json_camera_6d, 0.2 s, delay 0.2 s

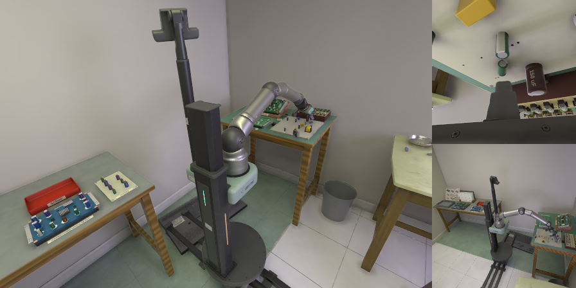R 711 -192 1434, 68 53 50, -34 -38 86, 0. Base. Camera 607, -8 -88 -47
{"arm": {"position": [0.711, -0.192, 1.434], "rotation": [-0.648, 0.758, 0.076, -0.339, -0.376, 0.862], "gripper": 0.000}, "base": [0.000, 0.000, 0.000]}

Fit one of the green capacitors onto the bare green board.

{"arm": {"position": [0.704, -0.187, 1.433], "rotation": [-0.633, 0.743, 0.218, -0.221, -0.443, 0.869], "gripper": 0.023}, "base": [0.000, 0.000, 0.000]}
